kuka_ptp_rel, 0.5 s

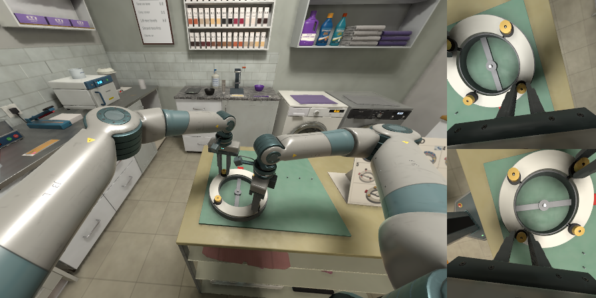R joints 87 53 -91 135 -94 89 32, 434 -234 908, 0 0 -100, 77 -64 0, 37. L joints 99 -9 -110 64 -73 75 40, 635 -158 907, 0 0 -100, 50 87 0, 26. Torso joints 680. Base. Camera 140 -25 1420, 78 -20 -60, -26 -97 0

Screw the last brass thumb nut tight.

R: PTP_REL {A1 1.43, A2 0.06, A3 -1.60, A4 0.08, A5 0.27, A6 -0.88, A7 -61.16}
L: PTP_REL {A1 -1.98, A2 0.45, A3 3.61, A4 -0.30, A5 -3.58, A6 2.65, A7 -60.71}
L: GRIP(0.0)
